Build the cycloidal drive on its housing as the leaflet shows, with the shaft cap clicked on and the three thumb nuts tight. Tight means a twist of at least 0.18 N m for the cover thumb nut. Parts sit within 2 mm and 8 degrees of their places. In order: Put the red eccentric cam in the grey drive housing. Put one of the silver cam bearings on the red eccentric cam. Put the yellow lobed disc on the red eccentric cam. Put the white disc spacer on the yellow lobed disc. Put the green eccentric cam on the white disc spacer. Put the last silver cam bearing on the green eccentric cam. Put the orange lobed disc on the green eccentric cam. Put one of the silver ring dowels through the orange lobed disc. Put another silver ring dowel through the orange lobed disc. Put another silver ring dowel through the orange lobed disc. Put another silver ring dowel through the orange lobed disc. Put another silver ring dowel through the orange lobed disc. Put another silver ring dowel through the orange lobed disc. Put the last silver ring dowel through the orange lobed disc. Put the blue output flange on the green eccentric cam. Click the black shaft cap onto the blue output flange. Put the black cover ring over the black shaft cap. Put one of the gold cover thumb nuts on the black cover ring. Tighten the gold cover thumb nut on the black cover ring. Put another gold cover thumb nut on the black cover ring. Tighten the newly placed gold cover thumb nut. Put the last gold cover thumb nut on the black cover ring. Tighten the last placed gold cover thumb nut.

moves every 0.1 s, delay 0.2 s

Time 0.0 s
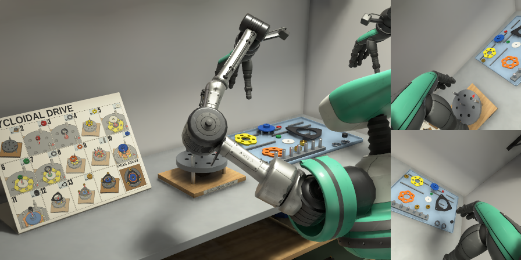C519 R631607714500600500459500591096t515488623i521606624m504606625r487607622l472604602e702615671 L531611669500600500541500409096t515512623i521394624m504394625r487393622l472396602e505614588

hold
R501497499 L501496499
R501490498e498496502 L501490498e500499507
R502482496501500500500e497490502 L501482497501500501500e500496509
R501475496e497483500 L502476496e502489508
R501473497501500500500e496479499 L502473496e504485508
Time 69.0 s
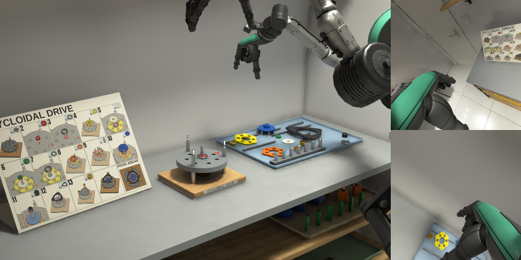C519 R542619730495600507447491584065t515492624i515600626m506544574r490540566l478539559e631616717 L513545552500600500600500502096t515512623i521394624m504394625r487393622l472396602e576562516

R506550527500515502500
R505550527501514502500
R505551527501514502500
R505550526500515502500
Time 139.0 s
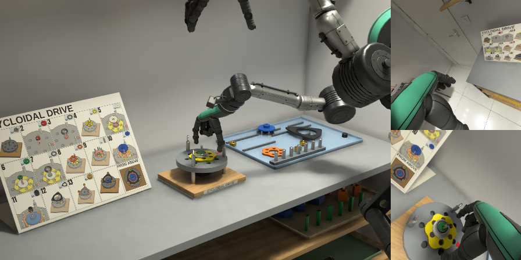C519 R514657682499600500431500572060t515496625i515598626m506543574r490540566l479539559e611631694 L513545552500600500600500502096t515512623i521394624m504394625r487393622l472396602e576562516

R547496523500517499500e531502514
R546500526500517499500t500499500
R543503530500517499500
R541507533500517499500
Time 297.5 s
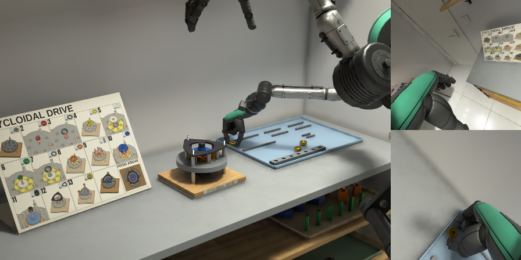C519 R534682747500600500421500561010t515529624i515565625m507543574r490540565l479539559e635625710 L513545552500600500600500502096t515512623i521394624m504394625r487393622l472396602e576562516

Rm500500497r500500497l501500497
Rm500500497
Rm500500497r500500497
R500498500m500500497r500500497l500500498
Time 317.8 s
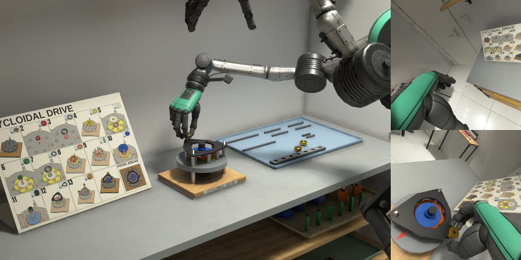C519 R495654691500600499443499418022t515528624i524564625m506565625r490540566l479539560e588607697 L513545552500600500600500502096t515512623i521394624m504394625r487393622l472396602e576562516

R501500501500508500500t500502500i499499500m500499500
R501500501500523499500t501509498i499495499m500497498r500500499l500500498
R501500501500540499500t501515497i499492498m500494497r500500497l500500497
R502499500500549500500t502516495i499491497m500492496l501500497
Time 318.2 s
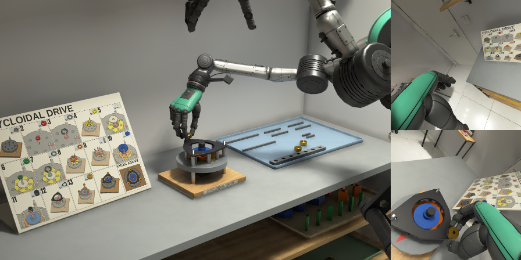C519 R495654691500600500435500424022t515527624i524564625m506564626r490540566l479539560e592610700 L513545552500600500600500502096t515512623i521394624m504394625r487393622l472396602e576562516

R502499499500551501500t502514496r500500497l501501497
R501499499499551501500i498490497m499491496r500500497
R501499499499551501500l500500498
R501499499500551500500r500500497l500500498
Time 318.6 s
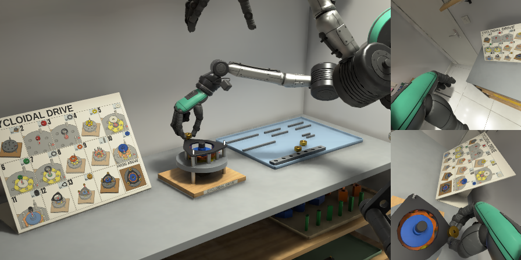C519 R496655691500600500401501485017t514531623i524563625m507564625r491540562l479539556e602617703 L513545553500600500600500502096t515512623i521394624m504394625r487393622l472396602e576562516

R501499499500551500500t502513496m500491497l500500498
R501499500500552500500m500492497r499500497l500501498
R501499500500552499500
R501499500500552499500
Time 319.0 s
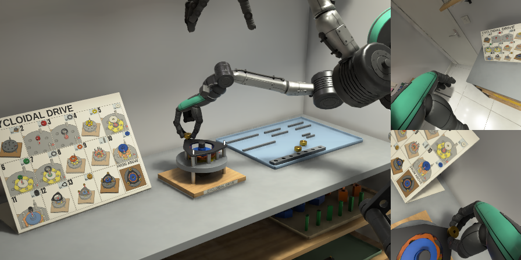C519 R496654691499600499417500556017t515531624i524563625m506563625r491540559l479540554e598622694 L513545552500600500600500502096t515512623i521394624m504394625r487393622l472396602e576562517

R501500500500551499500t502514496r500501499l500501498
R501500499500550499500t501512497i498492498m500495498
R501500500499548499500t501510498i499494499m500496499r500501499
R501500499500533499500t501511497i499494498r500501499l500501499
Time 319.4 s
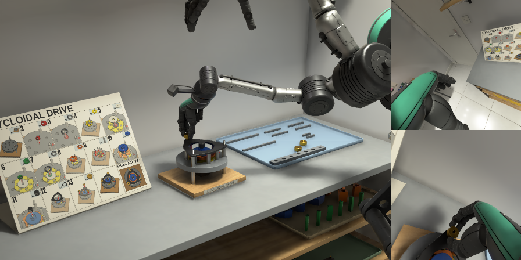C519 R496654691499600500478500598017t515530624i524563625m506562625r490541557l478541552e584617677 L513545552500600500600500502096t515512623i521394624m504394625r487393622l472396602e576562516

Rt501513496i499493498m500495498
R501500500500502500500t501515495i498492497m500494497r500502499
Ri498491497
Rt501513497i498492498m500495498
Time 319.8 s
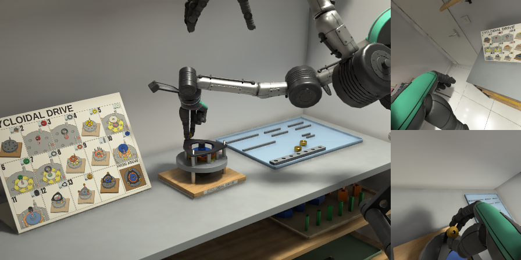C519 R496654691500600500517500599018t515530624i524563625m506562625r490542556l478542551e577610671 L513545552500600500600500502096t515512623i521394624m504394625r487393622l472396602e576562517

R501500500500497500500t501505499i500497500m500498500r500499500
R501500500500493500500t500499500i500501500m500501500
R501500500500478500500t500499500i500501500m500501500
R501500500500461500500t499498500i500502500m500502500e529527533
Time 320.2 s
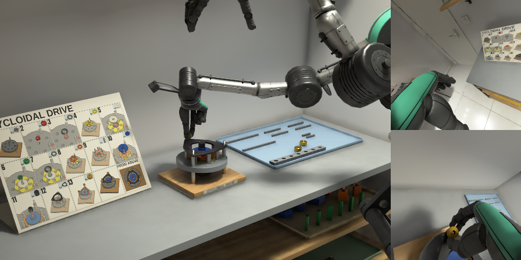C519 R496654691500600500514500599018t515529624i524563626m507563625r490542556l478542550e578611671 L513545552500600500600500502096t515512623i521394624m504394625r487393622l472396602e576562516

R501500500501450500500t499498500i500502500m500503500
R501500500500448500500t500497500i500503500m500504500
R500499500500448500500t500498500m500503500
R499498500500447501500t500499500m500501500
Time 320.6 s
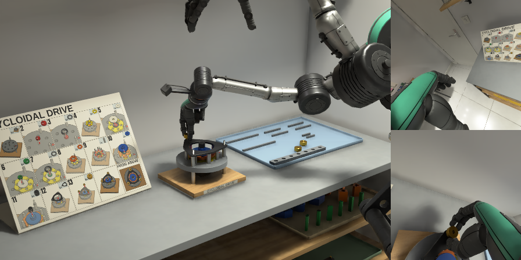C519 R496655691500600500458500591024t515527624i524566626m507565625r490542556l478542550e591621686 L513545553500600500600500502096t515512623i521394624m504394625r487393622l472396602e576562517

R500498499500447501500i500501500m500501500r500499504l500500503
R500498500500448501500m500501500r500499503l500499503
R499499501500448500500r500499507l501498506
R499499501499448500500m500501500
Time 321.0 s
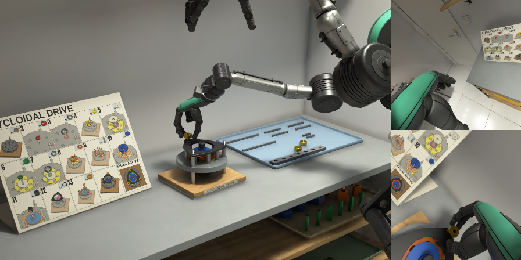C519 R496655691501600501407501537028t515525624i524568626m507568625r490541558l478542552e602621699 L513545552500600500600500502096t515512623i521394624m504394625r487393622l472396602e576562516

R499498501499449501500l500500503
R498498501499449501500r500500502l500500502
R498499501499448500500t500499500r500500502
R498499500499450500500
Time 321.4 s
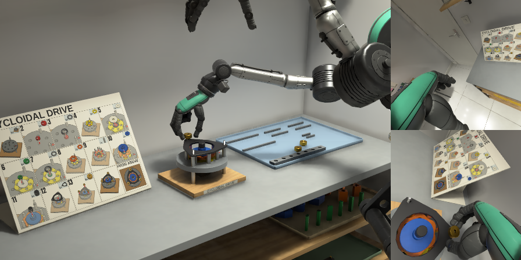C519 R496655691501600501407501463028t515525624i524568626m507569625r490540563l478540557e599614703 L513545553500600500600500502096t515512623i521394624m504394625r487393622l472396602e576562517

R499498499499466501500r500500502l500500501
R500498499499485501500
Rl500499501
Rl501499501
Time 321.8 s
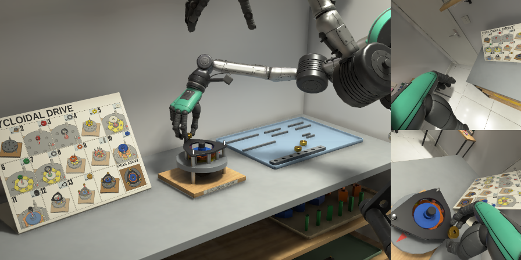C519 R495655691500600500444500417029t515525624i524568626m507569625r490540566l478540558e587606697 L513545552500600500600500502096t515512623i521394624m504394625r487393622l472396602e576562517

hold
hold
R499500500501502500500t500504500i499494499m500496500
R499500500500503500500m500495500
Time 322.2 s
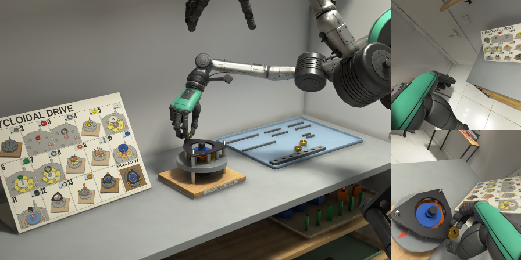C519 R496654691500600499445500417029t515525624i524568626m507569625r490540566l479539559e587606697 L513545553500600500600500502096t515512623i521394624m504394625r487393622l472396602e576562517

R500500500500502500500i499494500
R501499501500501500500t500504500i500496500m500495500
R501499501500503500500t500499500i500501500m500495500
R500500501500509500500t500499500i500498500m500499500
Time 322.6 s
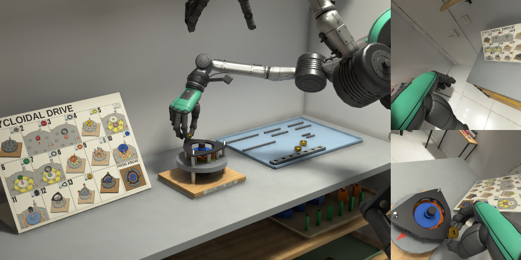C519 R495654691500600500442500418021t515528624i524564626m507564625r490540566l479539559e588607698 L513545552500600500600500502096t515512623i521394624m504394625r487393622l472396602e576562517

R500500501500526500500t501506498i499495498m500497498r500500499l500500499
R501500500500542500500t501513497i499492498m499495497r500500497l500500497
R502499500500549501500t502517495i498490497m499493497
R502499500499550501500r500500497
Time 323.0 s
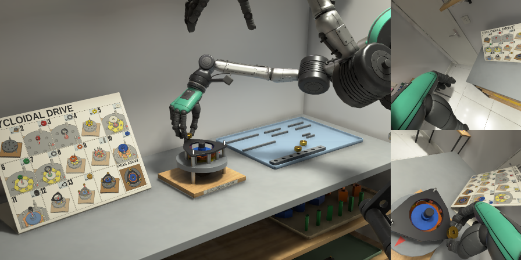C519 R495655691501600500423501436020t515529624i524563626m507563625r490540566l479539559e596613702 L513545552500600500600500502096t515512623i521394624m504394625r487393622l472396602e576562517

R501499499499551500500t502514496i498489497m500492497r500500497l501501498
R501499499499551500500l501501498
R501499499500551500500r500500497l501501498
R501499499500552500500r500500497l500500498
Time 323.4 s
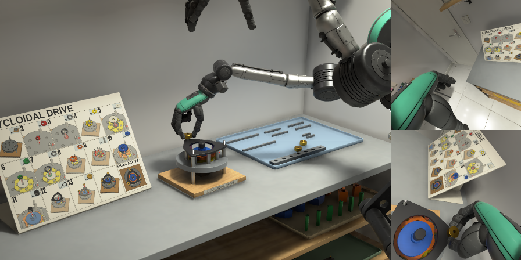C519 R495655691501600500400501505017t514531624i524563626m506563625r490540562l479540556e602618703 L513545553500600500600500502096t515512623i521394624m504394625r487393622l472396602e576562517

R501499499500552500500
R501499499500551499500r499501497l500500498
R501499499500551499500
R501500499500552499500
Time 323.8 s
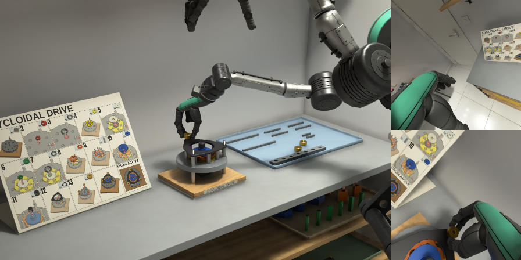C519 R496655691499600499431500572017t515530624i524563626m506562625r491540559l479540553e594621691 L513545553500600500600500502096t515512623i521394624m504394625r487393622l472396602e576562517

R500500499500551499500t502515496r500501499l500501499
R500500499500547499500
R501500499500531499500
Ri499491497m500494498r500501499l500501499
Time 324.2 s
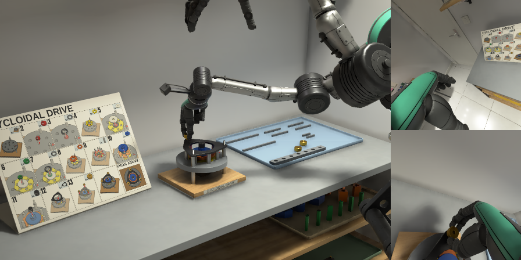C519 R495655691499600499498501600017t514529624i524562626m506561625r490541557l479541552e580613674 L513545552500600500600500502096t515512623i521394624m504394625r487393622l472396602e576562517

R501500499500502499500
hold
hold
R500500499500497500500t502513497i498492498m499495498r500501500
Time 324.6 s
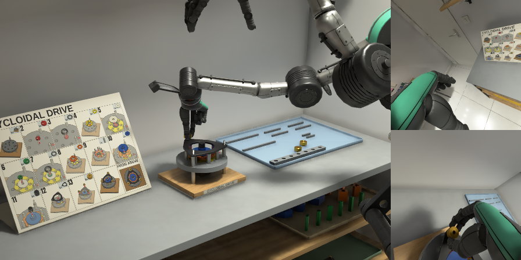C519 R496654691500600500517500599017t515530624i525562626m507562625r490542556l478542551e577610671 L513545553500600500600500502096t515512623i521394624m504394625r487393622l472396602e576562517

R500500500500491500500t501505499i499497499m500498499
R500500500500475500500t500499500i500501500m500501500r500499500e519518522
R501500500501458500500t499498500r500499500
R501500500501450500500t499498500i500501500m500502500
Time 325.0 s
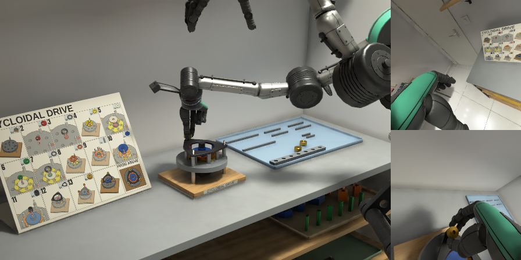C519 R496654691500600500507500600018t515529624i524563626m506562625r490543556l478542551e581614675 L513545552500600500600500502096t515512623i521394624m504394625r487393622l472396602e576562517

R501500501500448500500t500498500i500502500m500502500
R500499500500448500500t500496500i500503500m500504500
R500498500500448500500t500498500i500503499m500504500
R500498500500449500500m500502500e523493534
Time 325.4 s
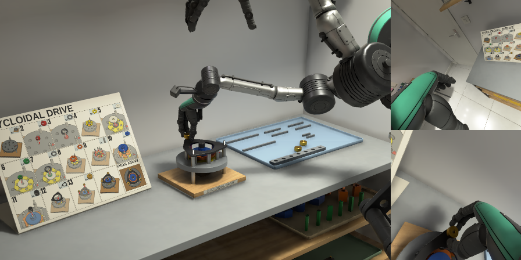C519 R496655691500600500438500579023t515527624i525566626m506565625r490542556l478542551e595621691 L513545553500600500600500502096t515512623i521394624m504394625r487393622l472396602e576562516

R500499501500449501500i500502500m500502500r500500501l500500501
R499499502499449501500r500500503l500498504
R499499502499449500500
R498498502499449500500i499500500r500500503l500500503
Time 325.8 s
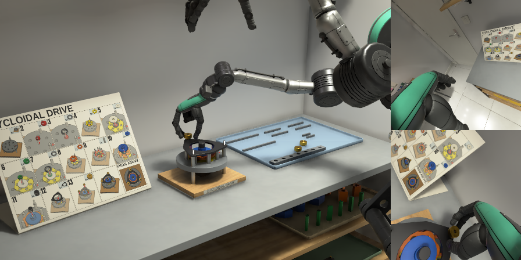C519 R496655691501600501401501514028t515525624i525569626m506568625r490542557l478542551e603617703 L513545552500600500600500502096t515512623i521394624m504394625r487393622l472396602e576562516

R498499502499449500500r500500504l500500503
R498499501499449500500
R499500501499452500500r499500503
R499499500499469501500l500500502
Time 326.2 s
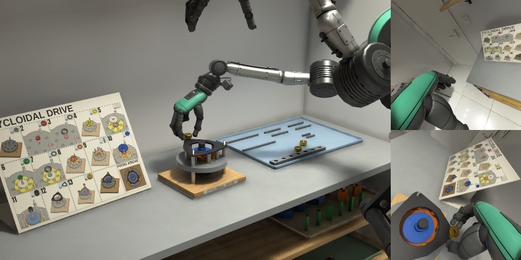C519 R496655691501600501418501442029t515525624i524569626m506569625r490542561l478541556e594610702 L513545552500600500600500502096t515512623i521394624m504394625r487393622l472396602e576562516

R500498499500488501500r500500502
hold
hold
Rr500499501l501499501
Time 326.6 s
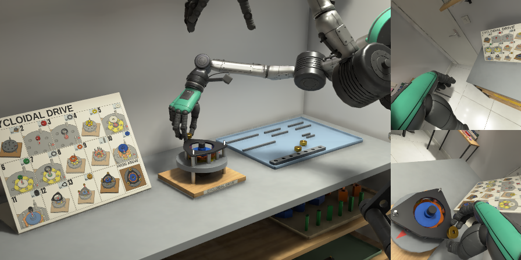C519 R495655691500600500445500416029t515525624i524569626m506569625r490542564l478540558e587606698 L513545552500600500600500502096t515512623i521394624m504394625r487393622l472396602e576562516

Rr500499502
R500500500500501500500t500505500i500494500m500495500l501499501
R500500500500502500500r500499501
R500500500500503500500i500494500m500495500
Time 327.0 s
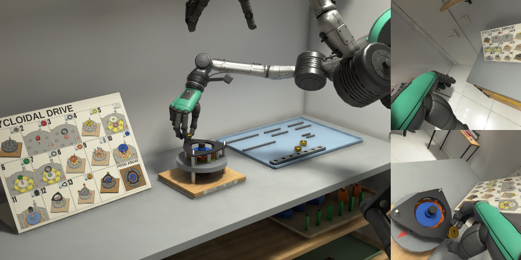C519 R495654691500600500445500417029t515525624i524569626m506569625r490541566l478540559e587606698 L513545552500600500600500502096t515512623i521394624m504394625r487393622l472396602e576562516

Rt500499500i500496500m500495500
R500500500500502500500i500499499m500495500
R500500500500505500500t501504499i499496499m500498499
R501500501500517500500t502513497i499494498m500497498r500500498l500500498
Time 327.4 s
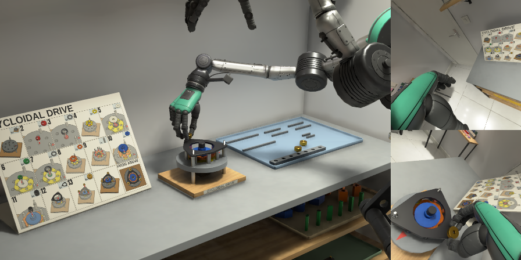C519 R495654691500600500442500418021t514528624i524564626m506564626r490540566l479539559e588606698 L513545552500600500600500502096t515512623i521394624m504394625r487393622l472396602e576562516

R501500501500534500500t502517496i499492498m499495497r500500497
R502499501499546500500t502514497i499493498l501500497
R502499500499550501500t502514496i498491497r500500497
R501499499499551500500t503514496i498489497m500494498r500500497l501501498
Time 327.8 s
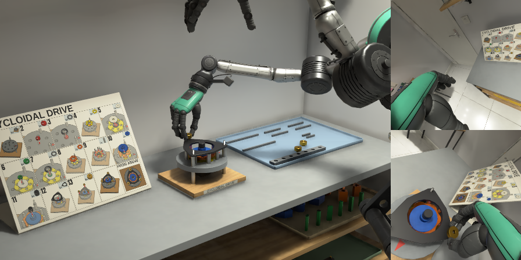C519 R495655691501600501418501443018t514530624i525563626m506563625r490540564l479539558e598612704 L513545552500600500600500502096t515512623i521394624m504394625r487393622l472396602e576562516

R501499498499551500500t503515495m500493497l501500498
R500499498499551500500r500500497l500500498
R500500499500551500500l500500498
R500499499500552500500
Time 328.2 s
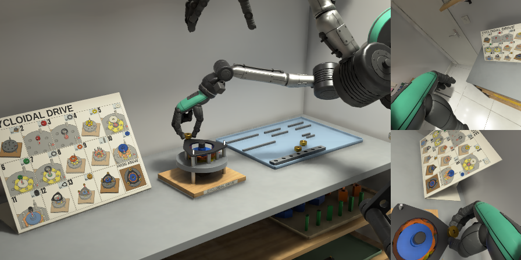C519 R496655691500600500401500514017t513531624i525564626m506563625r490540561l479540555e602617703 L513545553500600500600500502096t515512623i521394624m504394625r487393622l472396602e576562516

R500500499500552500500t504515495r500501497l500501498
R500500499500552499500
R500500499500552499500
R500500499500551499500t504516495m500495498r499501499l500501499
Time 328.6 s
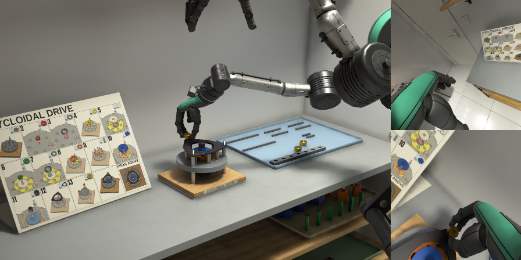C519 R496655691499600499438500578017t513530624i525563626m506562624r490540558l479540553e593620690 L513545552500600500600500502096t515512623i521394624m504394625r487393622l472396602e576562516

R500500499499550499500
R500500499499540498500
R500500499500521498500t505517495r500502499
hold
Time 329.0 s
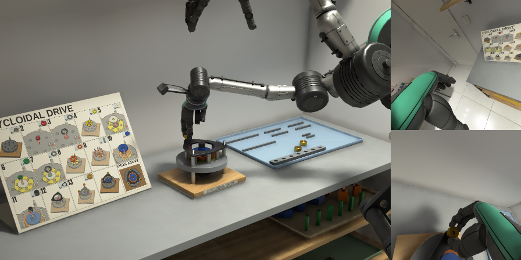C519 R496655691498600499506501600017t513530624i525562626m506561624r490541557l478541552e579611674 L513545552500600500600500502096t515512623i521394624m504394625r487393622l472396602e576562516

R501500500500501499500
hold
R500500500500499499500t503510498i498495498m500498499
R500500499500496500500t500501500i500499500m500499500
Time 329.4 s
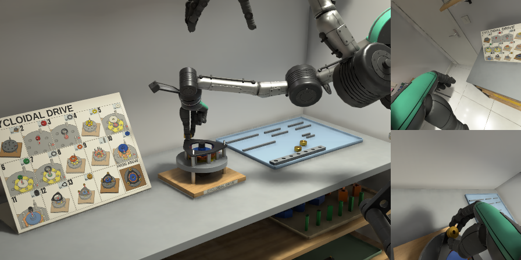C519 R496655691500600500517500599017t514530624i525562626m506561624r490543556l478542551e577609672 L513545552500600500600500502096t515512623i521394624m504394625r487393622l472396602e576562516

R500500500500485500500t499499500i500501500m500501500
R500500501500467500500t499498500i500501500m500502500
R500500501500454500500t500498500i500502500m500503500e533525539
R501500500500449500500t500498500i500502500m500503500
